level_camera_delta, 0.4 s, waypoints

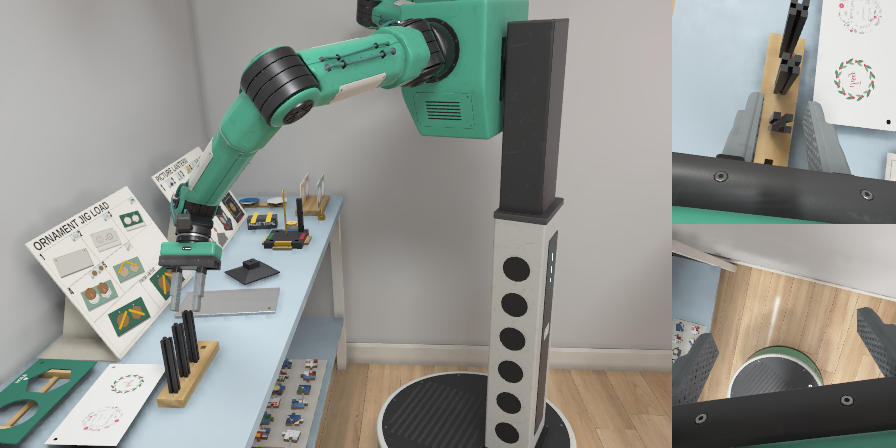R 455 171 1972, -15 93 33, 96 6 27, 110. L -315 492 974, -7 81 -58, -99 0 13, 32. Base. Camera 637, -2 33 94, 100 5 0

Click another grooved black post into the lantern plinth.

R500501501500500500500 L500522500500500500500 B501500500
